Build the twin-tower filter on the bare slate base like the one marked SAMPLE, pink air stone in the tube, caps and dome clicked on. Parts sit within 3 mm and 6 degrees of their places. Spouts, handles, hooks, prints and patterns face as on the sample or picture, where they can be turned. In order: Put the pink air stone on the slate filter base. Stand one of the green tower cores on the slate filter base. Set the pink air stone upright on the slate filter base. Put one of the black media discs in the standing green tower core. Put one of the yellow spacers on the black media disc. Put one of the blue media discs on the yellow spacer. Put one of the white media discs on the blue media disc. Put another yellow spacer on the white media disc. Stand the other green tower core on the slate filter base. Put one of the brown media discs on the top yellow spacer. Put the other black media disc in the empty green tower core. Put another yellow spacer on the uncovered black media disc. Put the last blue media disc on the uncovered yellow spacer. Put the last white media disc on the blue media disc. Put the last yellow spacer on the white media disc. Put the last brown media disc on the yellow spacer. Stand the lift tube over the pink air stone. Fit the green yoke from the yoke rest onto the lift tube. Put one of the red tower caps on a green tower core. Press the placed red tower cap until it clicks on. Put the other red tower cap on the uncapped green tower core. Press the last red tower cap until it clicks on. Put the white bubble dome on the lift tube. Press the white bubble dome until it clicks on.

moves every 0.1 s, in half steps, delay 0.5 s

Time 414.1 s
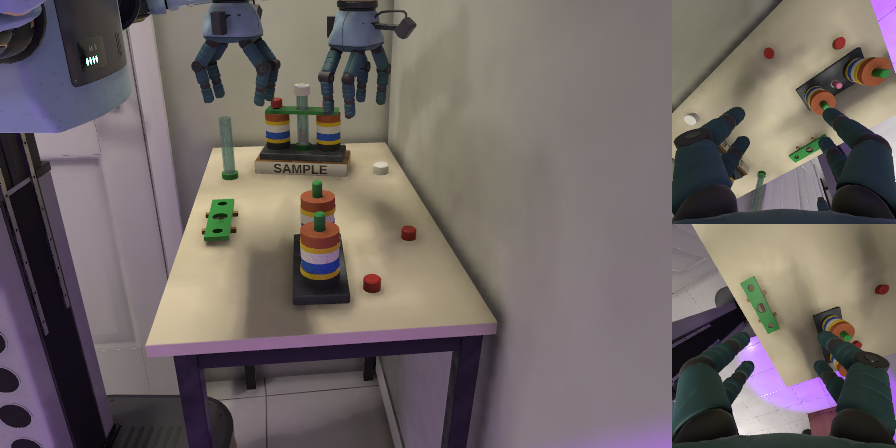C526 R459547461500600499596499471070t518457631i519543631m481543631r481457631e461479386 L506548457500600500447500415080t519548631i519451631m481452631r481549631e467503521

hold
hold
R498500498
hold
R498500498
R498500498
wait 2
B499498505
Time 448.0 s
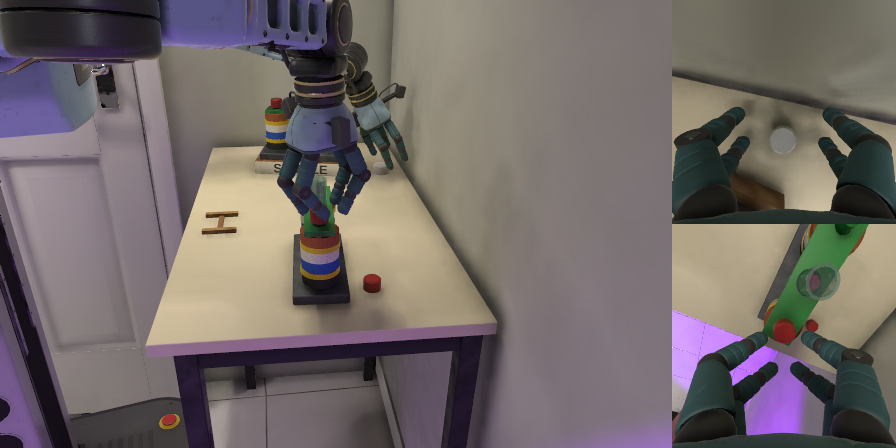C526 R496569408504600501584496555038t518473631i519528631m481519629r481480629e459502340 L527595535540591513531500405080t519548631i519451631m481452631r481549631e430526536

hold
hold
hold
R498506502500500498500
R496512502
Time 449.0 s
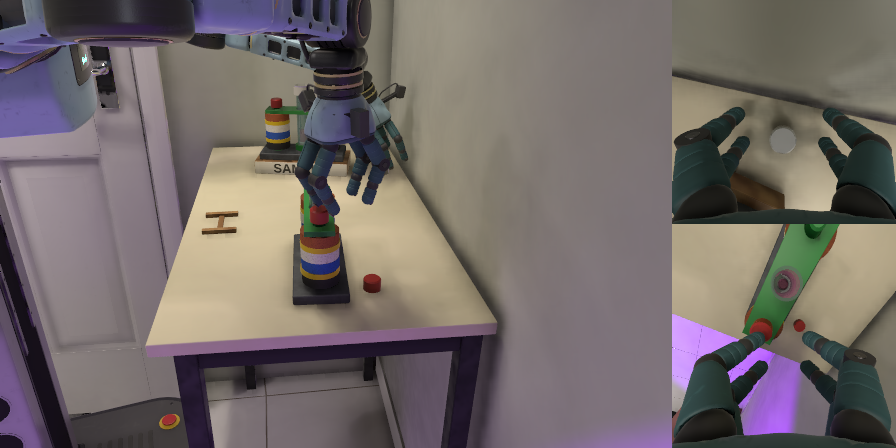C526 R501570411504600501584496555037t518473631i519527631m481527631r481473631e463501344 L527595535540591513531500405080t519548631i519451631m481452631r481549631e430526536

hold
Rt501497503
Rt501497504
hold
Rt501497504
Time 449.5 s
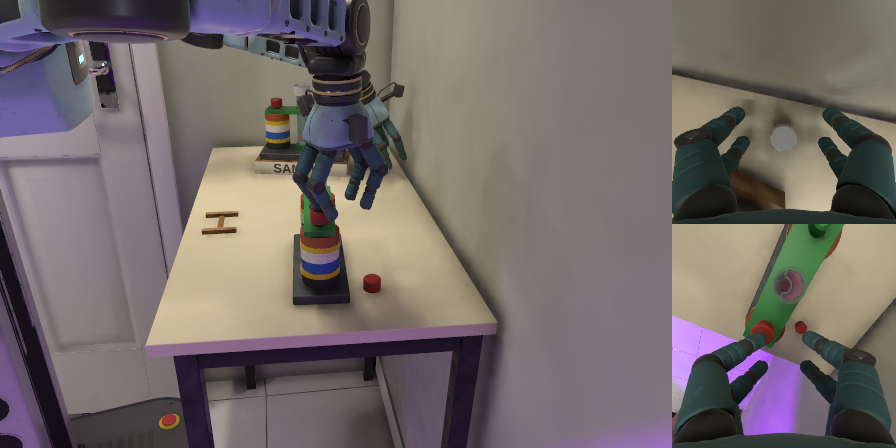C526 R500571411503600501583497555036t518475629i519527631m481527631r481473631e464500345 L526595535541590513531500405080t519548631i519451631m481452631r481549631e431527536

R500518500
R500500500
R498490500t501496503
hold
hold
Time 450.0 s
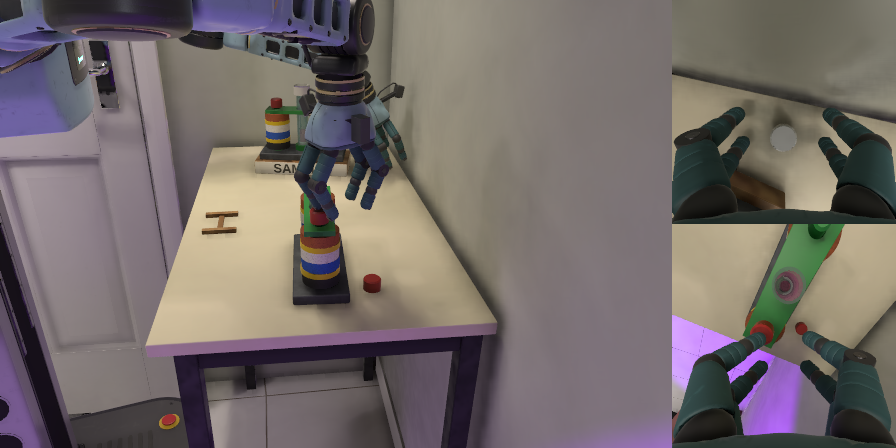C526 R501571411502600501583498555037t518474630i519527631m481527631r481473631e464500345 L526595535541590513531500405080t519548631i519451631m481452631r481549631e431527536

hold
R494496499t500500499
Rt500502498
R500494500
R508478499500498500500
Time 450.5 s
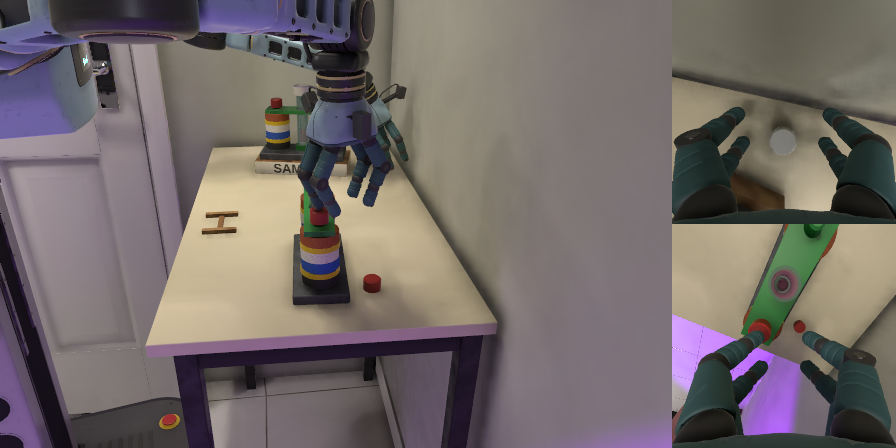C526 R501570411504600501584497555040t519471633i519527631m481527631r481473631e463500344 L527595535540591513531500405080t519548631i519451631m481452631r481549631e430527536

R520460498
R549452493500494502500
R571464492500492504500
R571510492502490504500
R553560494502490504500
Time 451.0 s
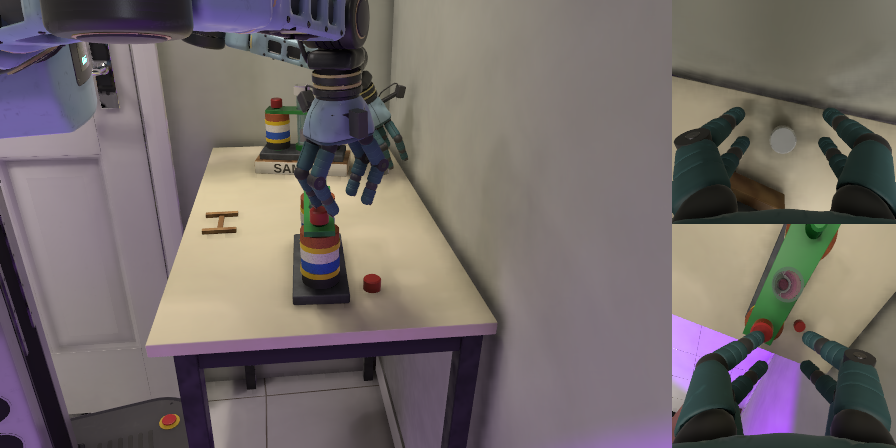C526 R501568411505600501583496555038t519472632i519527631m481527631r481473631e463500344 L527595535540591513531500405080t519548631i519451631m481452631r481549631e430526536

R529598495500490502500e524518525
R510614497500490502500
R500618498500490500500
R496616502500490502500
R496602502
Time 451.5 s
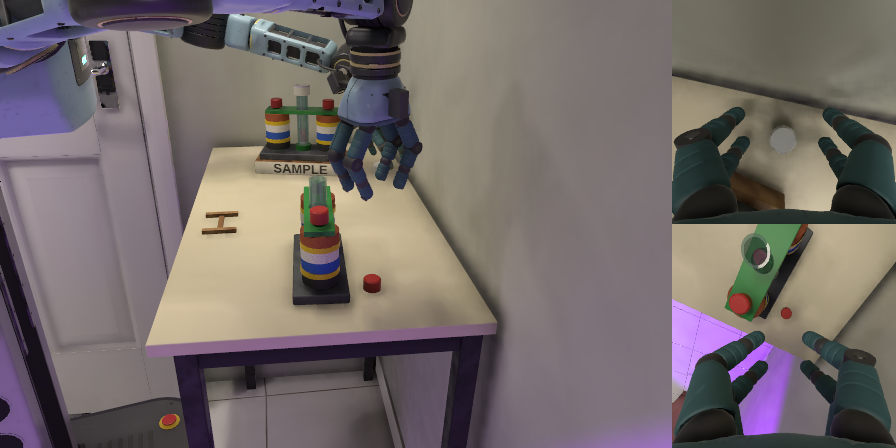C526 R513566410501600502580498559038t519472632i519527631m481527631r481473631e466499348 L527595535540591513531500405080t519548631i519451631m481452631r481549631e430526536

R496582502500494500500
R496550500
hold
hold
hold
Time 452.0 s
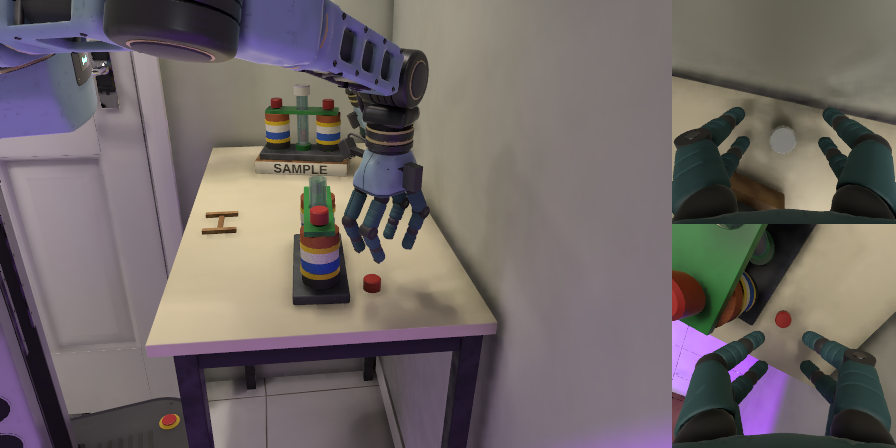C526 R515590409499600501576500565038t519472632i519527631m481527631r481473631e471505353 L527595535540591513531500405080t519548631i519451631m481452631r481549631e430526536

hold
R498518502
R498534502
R496538502
R496528500e505522507
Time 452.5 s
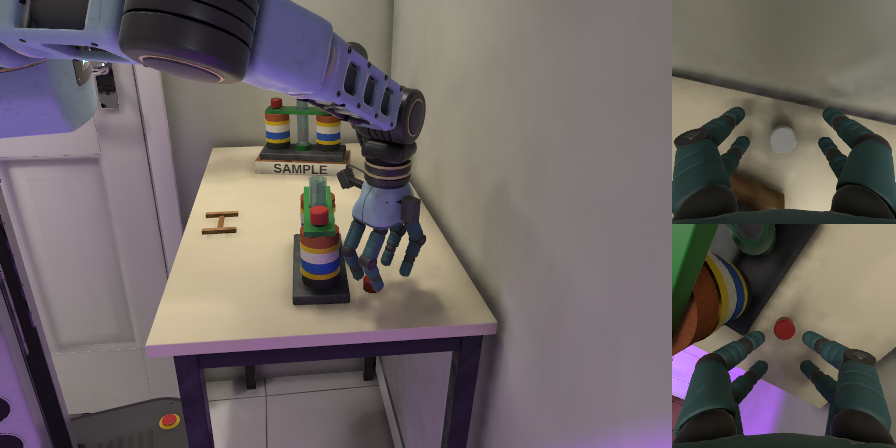C526 R515596409499600501575500566038t519472632i519527631m481527631r481473631e472508354 L527595535540591513531500405080t519548631i519451631m481452631r481549631e430526536

R498514500500500500500
hold
hold
hold
R496500502t500507499i500495500m500494500r500506500
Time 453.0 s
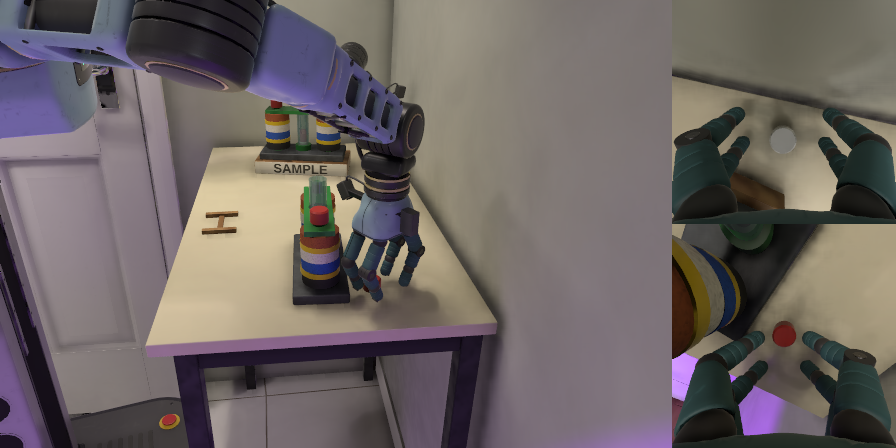C526 R515601410499600501575500566038t519472632i519527631m481527631r481473631e473510356 L527595535540591513531500405080t519548631i519451631m481452631r481549631e430526536

R496502502t500513499i500489500m500488500r500512500
Rt500513499i500489500r500512500
Rt500511500i500489500m500488500r500512500
Rt500499500i500501500m500495500r500505500
Rm500495500r500505500
Rt499507497i500489496m500494497r500506497
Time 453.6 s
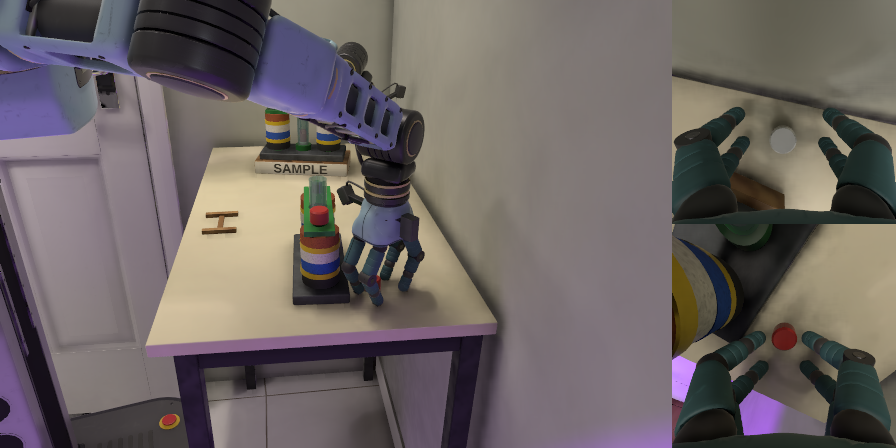C526 R515602409499600501575500566029t519478631i519523631m481522631r481478631e473511356 L527595535540591513531500405080t519548631i519451631m481452631r481549631e430527537

R498494500t500514495i500480493m500486493r500514493
R498472500t500518493i500474489m500481489r500520489
R498442500m500485492r500516492
R498408502r500513493
R498384502500502500500t500515494
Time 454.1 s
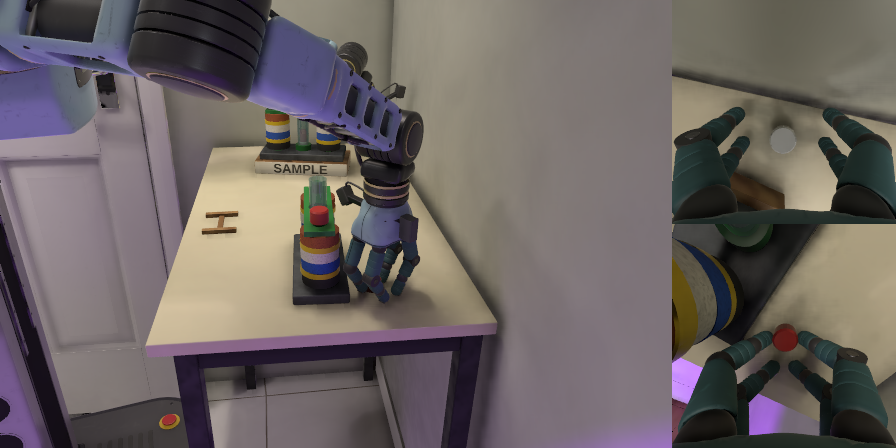C526 R515603410499600501575500566022t519482631i519521631m481511631r481489631e473511356 L527595535540591513531500405080t519548631i519451631m481452631r481549631e430527537

R498376502500506500500
R496386502500512502500
R496412502500524502500
R494440503500536502500
R493460505500544500500e500484502
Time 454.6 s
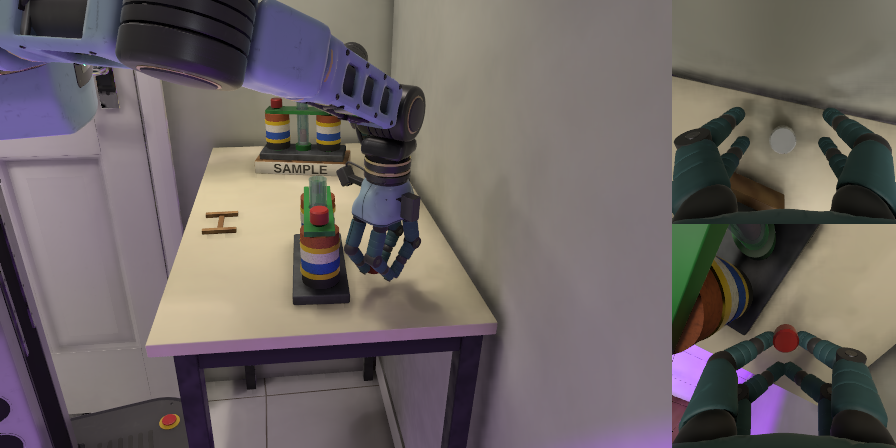C526 R515590410499600502575499566018t519485630i519519631m481506627r481495628e470508352 L527595535540591513531500405080t519548631i519451631m481452631r481549631e430527537

R493468507500548500500e502484504
R491470511500548500500
R487472513500548500500
R486474515500548500500
R484476516500548502500
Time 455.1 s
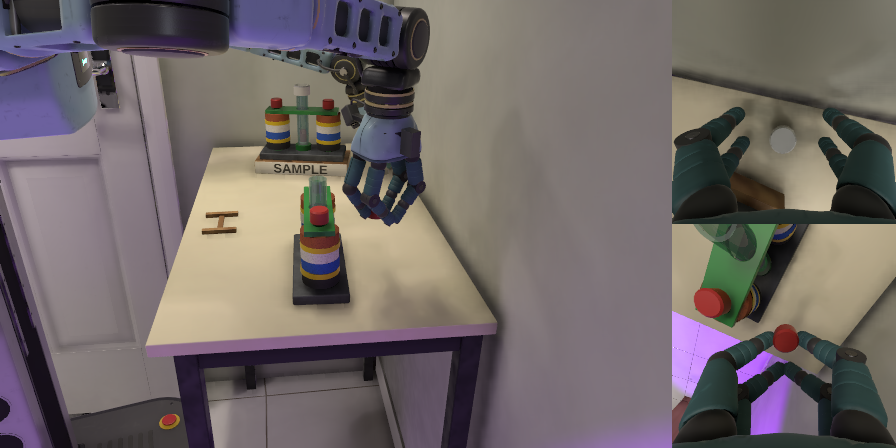C526 R514573410499600502586500551018t519485630i519519631m481506628r481495628e468503349 L527595535540591513531500405080t519548631i519451631m481452631r481549631e430527536

R484478518500548502500
R482478520500548500500
R482480522500548500500
R482480522500548500500
R480484522500548500500e506484515
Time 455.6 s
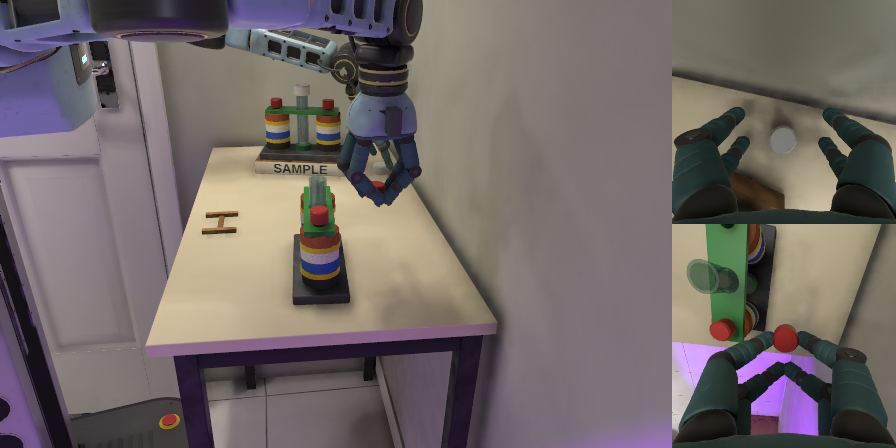C526 R512567412500600502598500518018t519485630i519519631m481506627r481495628e468501350 L527595535540591513531500405080t519548631i519451631m481452631r481549631e430526536

R480486522500548500500
R480486522500548500500
R479486524500548500500
R479488524500548500500
R479488524500548500500
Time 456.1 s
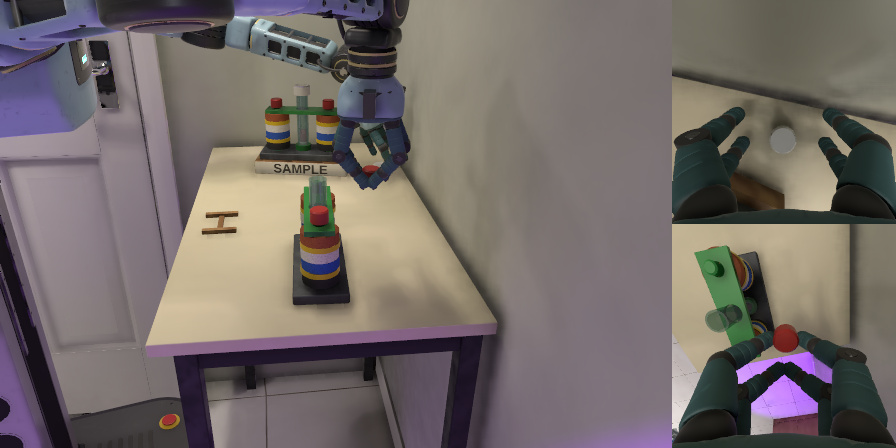C526 R509563417500600502598500482018t519485630i519519631m481506627r481495628e468499351 L527595535540591513531500405080t519548631i519451631m481452631r481549631e430526536

R479490524500548500500
R479490524500548500500
R479490526500548500500
R479490524500548500500
R477492526500548500500
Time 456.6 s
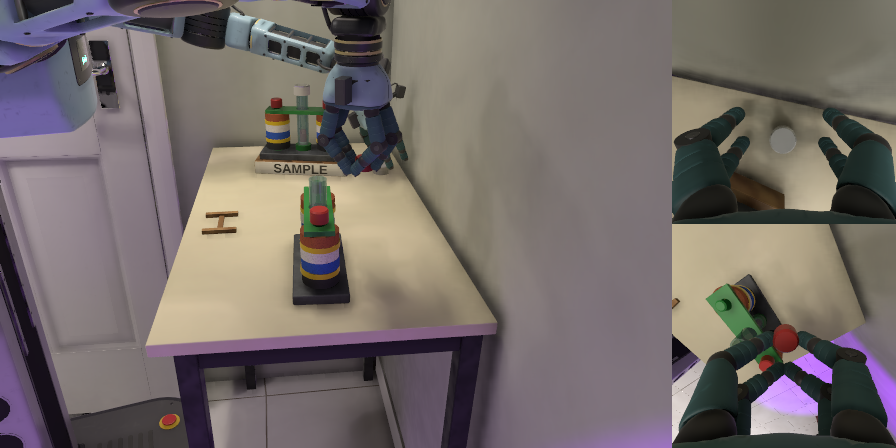C526 R505561422501600502586500449018t519485630i519519631m481506627r481495628e469496353 L527595535540591513531500405080t519548631i519451631m481452631r481549631e430526536

R477494524500548500500e506486517
R477494524500548500500e506484519
R479494524500548500500
R479494526500548500500
R479496526502550500500
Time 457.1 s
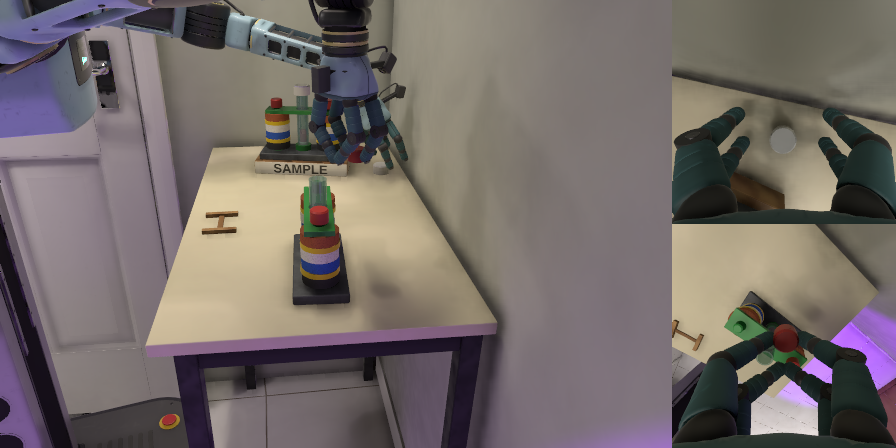C526 R501559427502600501563500423018t519485630i519519631m481506627r481495628e471494356 L527595535540591513531500405080t519548631i519451631m481452631r481549631e430526536

R479496526502548500500
R479496524500548500500
R477498524500548500500
R477500524500548500500
R477502526500548500500
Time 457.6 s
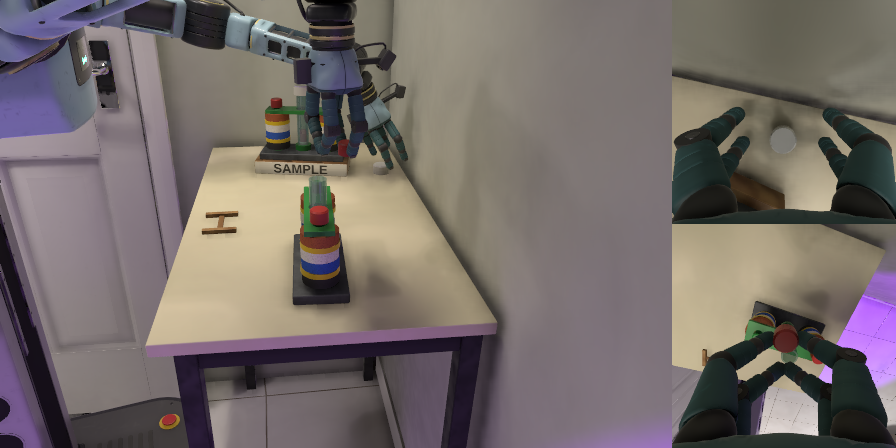C526 R497558432502600500532500405018t519485630i519519631m481506627r481495628e472492360 L527595535540591513531500405080t519548631i519451631m481452631r481549631e430526536

R479504524500548500500e507486527
R479506524500548500500
R480508522500548500500
R480512522500548500500
R482516520500548500500
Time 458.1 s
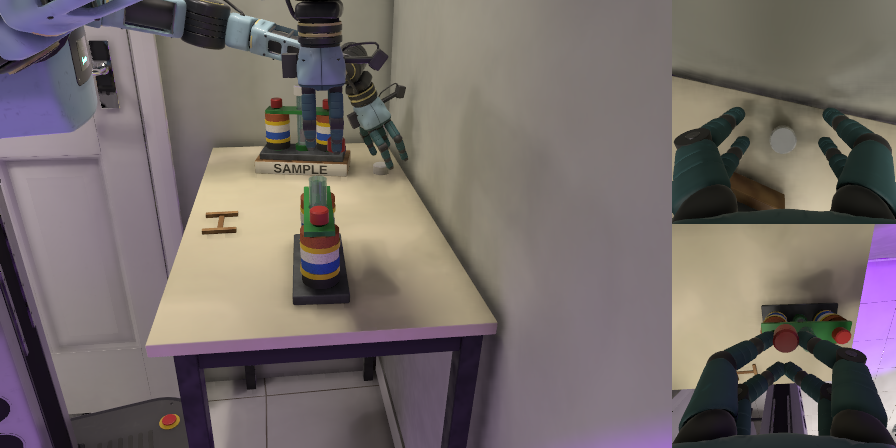C526 R493558437502600500497500400018t519485630i519519631m481506627r481495628e473490364 L527595535540591513531500405080t519548631i519451631m481452631r481549631e430526536

R484520516502548500500
R488524515502548500500
R491526509500548500500
R493530507500548500500
R494532503500546500500
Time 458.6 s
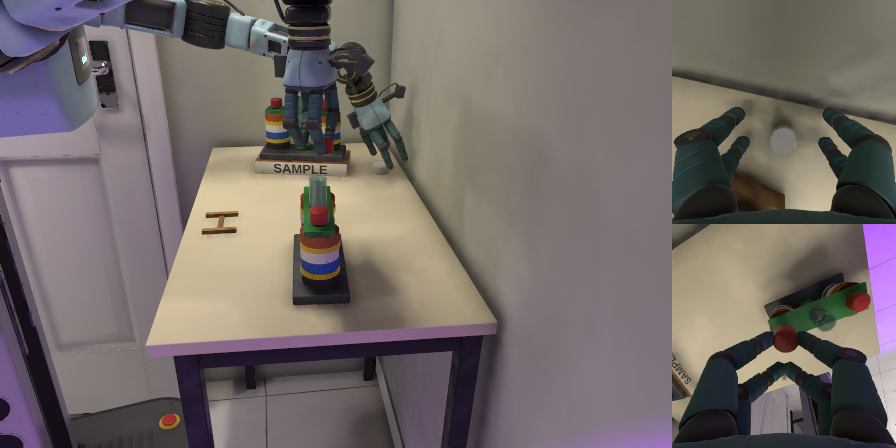C526 R489560442501600499463499407018t519485630i519519631m481506627r481495628e475488369 L527595535540591513531500405080t519548631i519451631m481452631r481549631e430526536

R496532502500540500500e505502513
R496522500500526500500
R498510500500514500500
hold
hold
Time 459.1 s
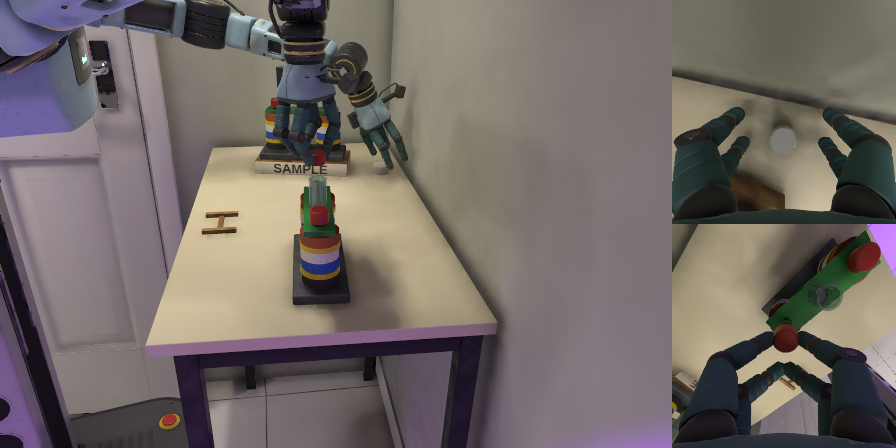C526 R488567444501600499431500428018t519485630i519519631m481506627r481495628e476489372 L527595535540591513531500405080t519548631i519451631m481452631r481549631e430526536

hold
R500510500t500514495i499474489
R502520500
R502528500
R500524498
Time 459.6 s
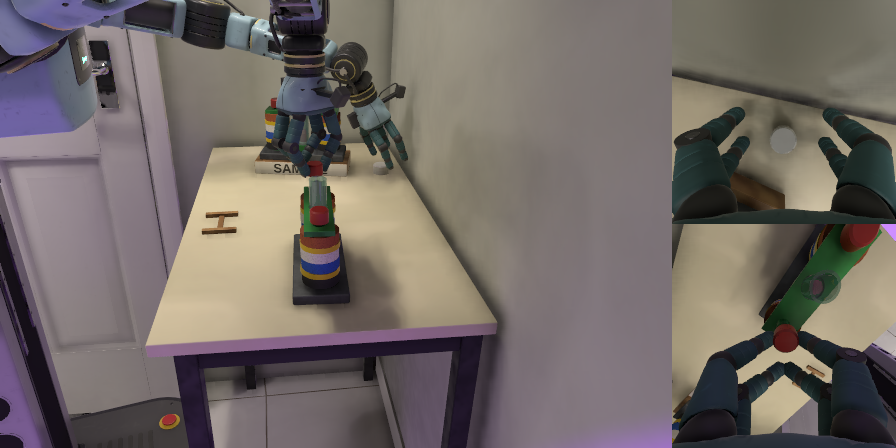C526 R488569444501600498425499434018t519485630i519519631m481506627r481495628e476489373 L527595535540591513531500405080t519548631i519451631m481452631r481549631e430526536

R500516498
R498506500
hold
hold
hold
R498504500t500512496i499481493m500491496r500510495
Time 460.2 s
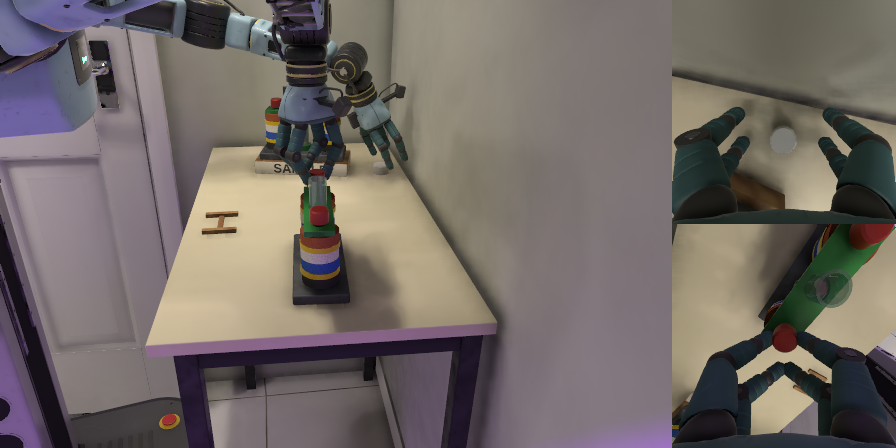C526 R488573444500600498425499434018t519484631i519519631m481506627r481495628e477491374 L527595535540591513531500405080t519548631i519451631m481452631r481549631e430526536

R498508500t500504499i500493498m500497499r500503499
Rt500499500i500501500m500501500r500499500
R498500500t500497500i500503500m500503500r500497500
R498478500t500495500i500505500m500505500r500495500
R498458500t500488500i500511500m500515502r500484502
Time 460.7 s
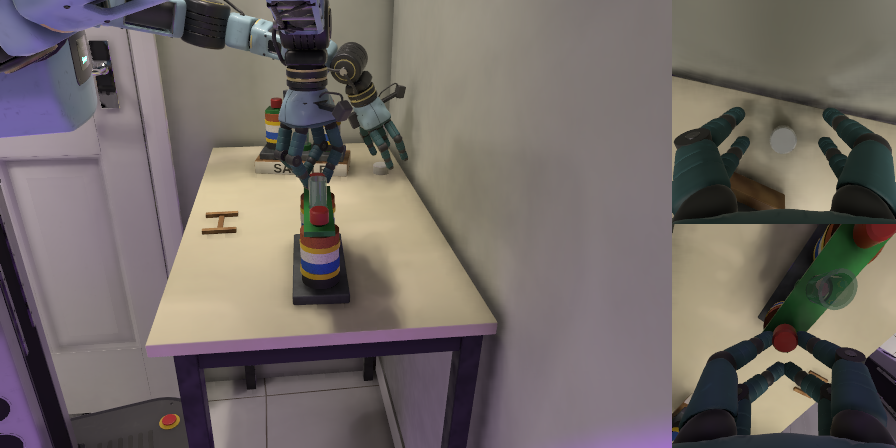C526 R488574444501600498425499434018t519484631i519519631m481506628r481495628e477491374 L527595535540591513531500405080t519548631i519451631m481452631r481549631e430526536

R506458505t500491500i500508500m500516503r500483503
R513472511502500500500t500495500i500503500m500514502r500485502
R522490518m500509501
R526500523502500500500
R520502518502500500500
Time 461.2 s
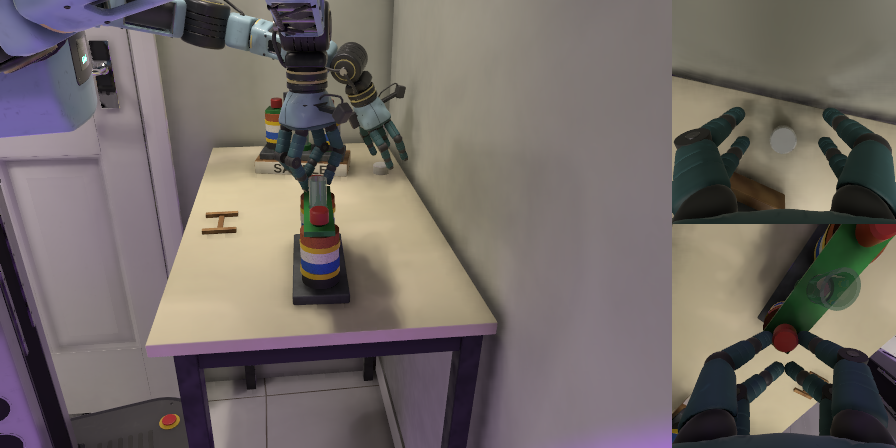C526 R488573444501600498425499434027t519480631i519523631m481510628r481491628e477490374 L527595535540591513531500405080t519548631i519451631m481452631r481549631e430526536

hold
hold
hold
hold
hold
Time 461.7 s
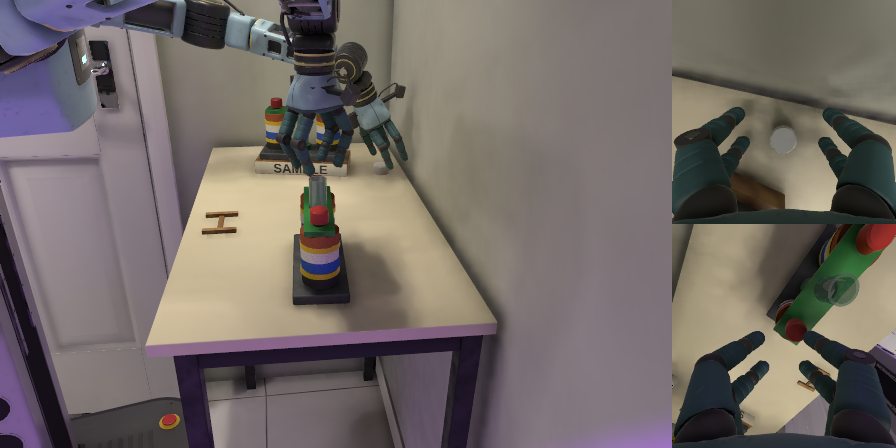C526 R492569448500600499425500434039t519473631i519528632m481526631r481474631e478490377 L527595535540591513531500405080t519548631i519451631m481452631r481549631e430526536

R498504500
R498510500
R498516500
R500520500
R500526502
R500530502r500499500
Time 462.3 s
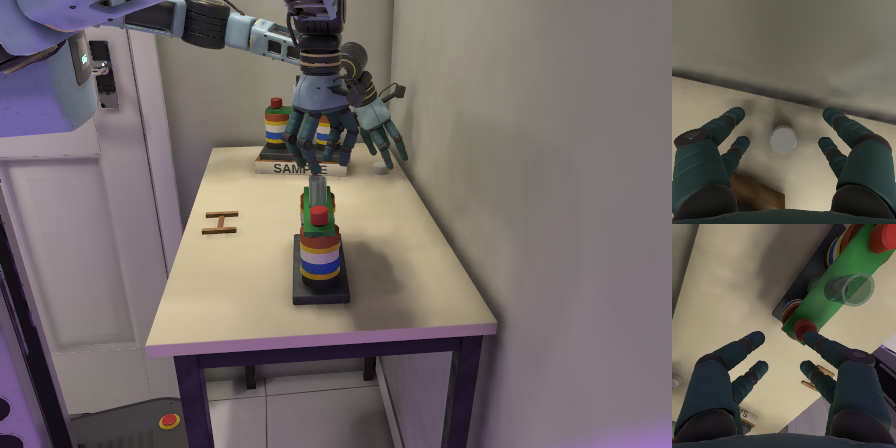C526 R493569448500600500425500434039t519473631i519528632m481526631r481474631e478491377 L527595535540591513531500405080t519548631i519451631m481452631r481549631e430526536

R502530502
hold
Ri500500503
hold
Ri500499504
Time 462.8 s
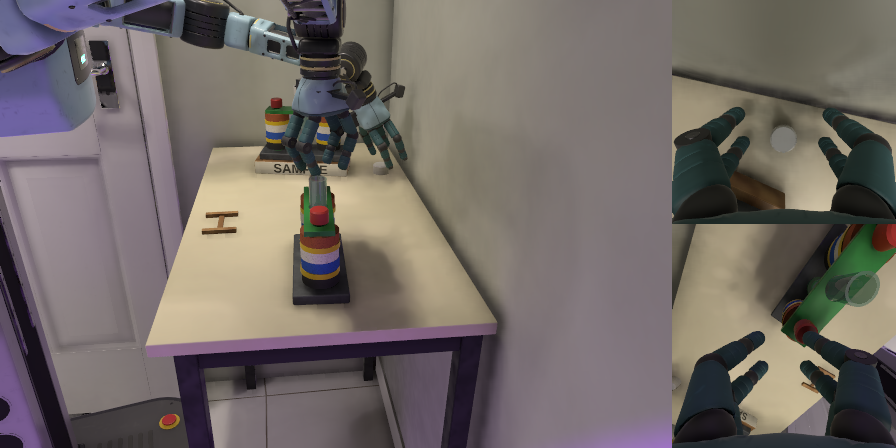C526 R493571448500600499425499434039t519473631i519528630m481526631r481474631e478492378 L526595535541590513531500405080t519548631i519451631m481452631r481549631e430526536

hold
R500514498i500499505
R500496498
R500486496i500498505
R498488496
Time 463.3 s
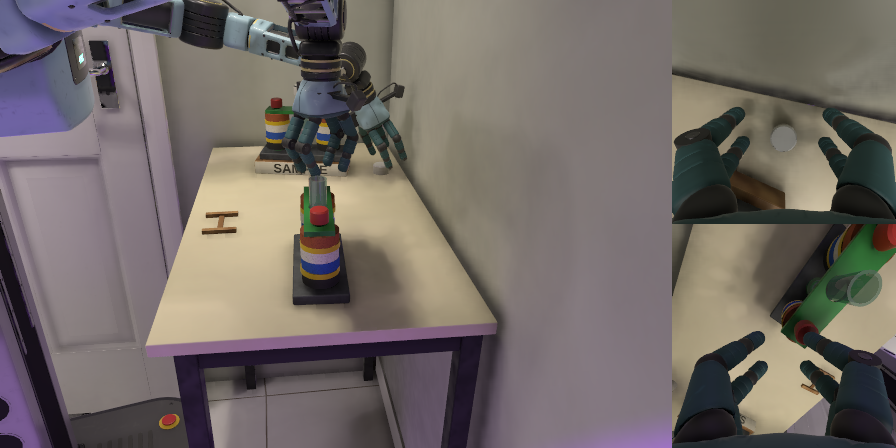C526 R493571449500600497425498434039t519473631i519528629m481526631r481473631e479492379 L526595535541590513531500405080t519548631i519451631m481452631r481549631e431527536

hold
Ri500498500
R496496500i500500498
Ri500501497
R500496500t500497499i500505497m500504500r500497500 L496502500t500493500i500506500m500506500r500494500
R503476492t500497499 L496520500t500487500i500512500m500512500r500487500
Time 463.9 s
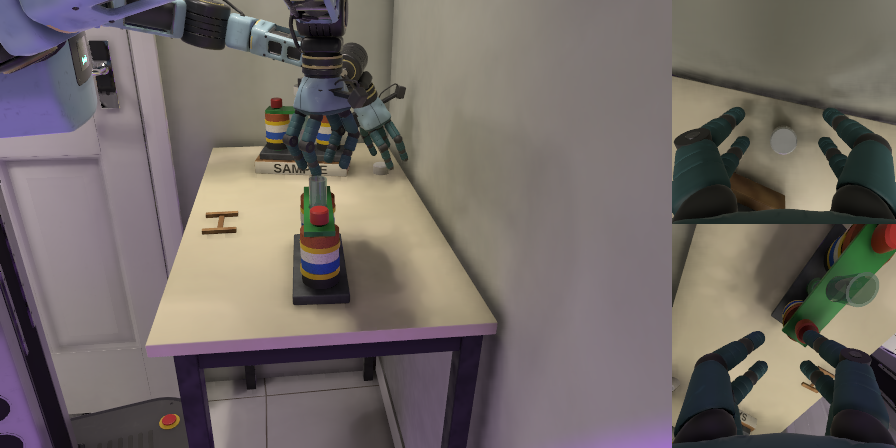C526 R493570448500600499425499434038t519473631i519527634m481526631r481473631e478491377 L527595535540591513531500405080t519548631i519451631m481452631r481549631e430526536

R510456479t500497500e488480481 L496534502t500487500i500512500
R527446451 L496534502t500488500i500512500m500511500r500488500
R544450424 L496522500t500488500i500512500m500512500r500488500
R557464401 Lt500488500i500512500m500512500r500488500
R564478392 Lt500488500i500512500m500512500r500488500
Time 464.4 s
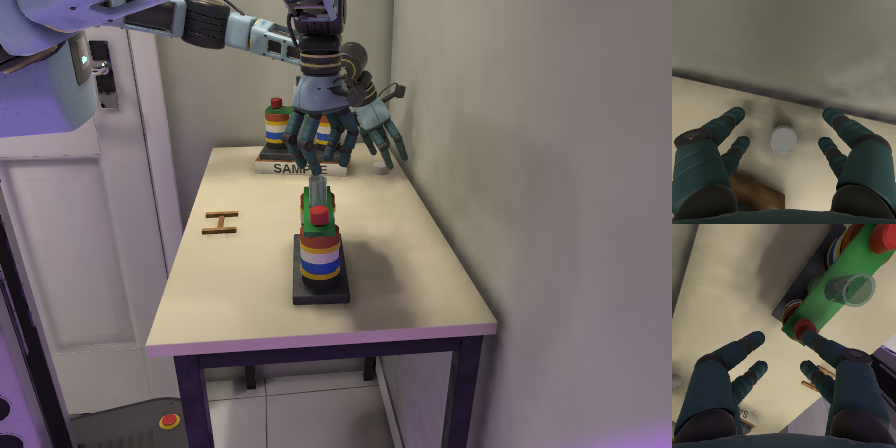C526 R493569448500600500425500434040t519471631i519528631m481528631r481472631e478491376 L527595535540591513531500405075t519545631i519454631m481454631r481546631e430527536

R566490388 Lt500488500i500512500m500513500r500488500
R566494390 Lt500489500i500512500m500513500r500488500
R566500390 Lt500495500i500512500m500500499r500500499
R566504390e478518457 L496496500t500496500i500505500r500501499
R564520392e482516466 L495478491i500505500r500500499
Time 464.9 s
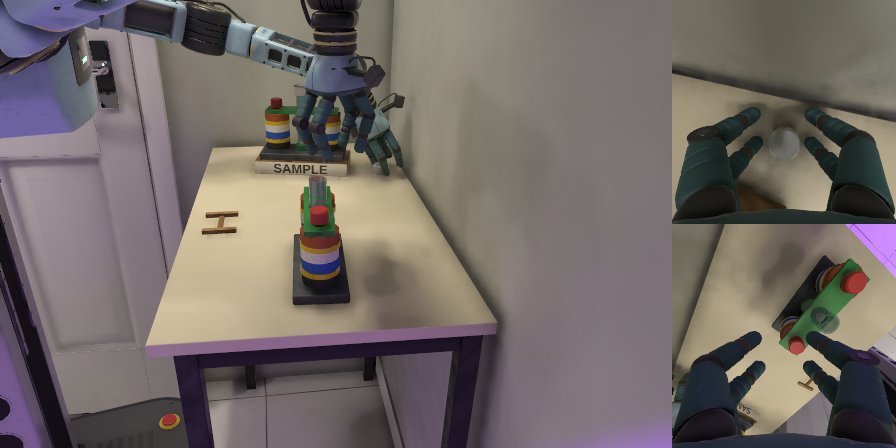C526 R501560435500600501425500434045t519469631i519531631m481530631r481470631e473490363 L527601535540591513531500405038t519525631i519471631m481471631r481528631e431529534

R559534400 L490454479500502500500t500497499i500504498m500512498r500490498
R542548426 L481438450500508500500t500492497i500512495m500520495r500481495
R523554456 L473434419500512502500t500488494i500518491m500527491r500474491
R508542481 L465438394500516502500t500489494i500517491m500527489r500473490
L462442381500516500500t500493496i500511494
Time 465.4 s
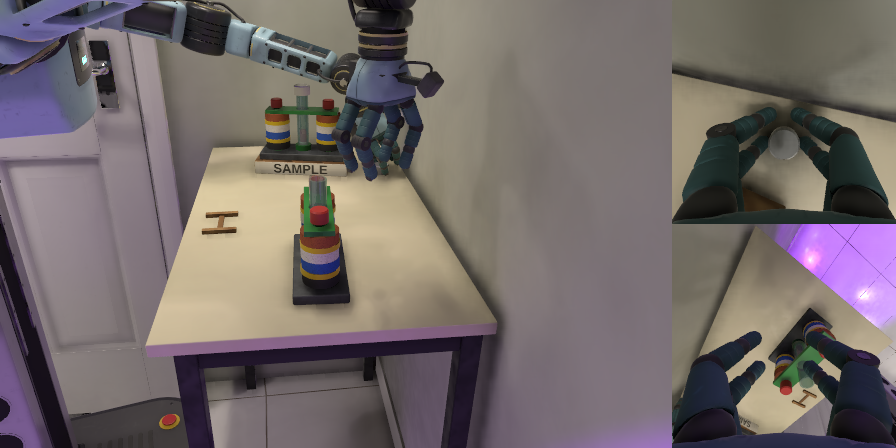C526 R516559412500600501425500434045t519469631i519531631m481530631r481470631e467494352 L527600535540591513531500405012t519514631i519485631m481475631r481525631e431529535

L461446377500518500500t500499500i500502499m500518495r500482495
R498500502 L461448375500518500500t500506502i500492502m500508498r500492498
L461450375500518502500t500506502
L461450373498516502500i500494502
L461450375498516502500t500497499i500505498m500517495r500483495
